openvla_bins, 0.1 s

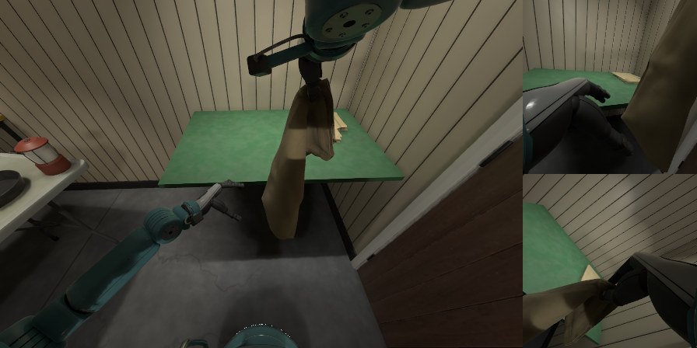R 100 -163 345, 26 41 88, -1 -91 42, 0, tips 15 37 125, 17 52 126, 6 45 62. L -73 89 567, 80 31 51, 2 84 -54, 96, tips 15 10 124, 21 -104 125, 4 -105 125. Base. Head 0 45. Camera 564, 0 -71 -71

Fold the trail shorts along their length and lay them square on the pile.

128 128 128 128 128 128 0 128 128 128 128 128 128 128 128 128 128 133 134 120 137 120 255 128 128 128 128 128 128 128 128 128 128 128 128 128 128
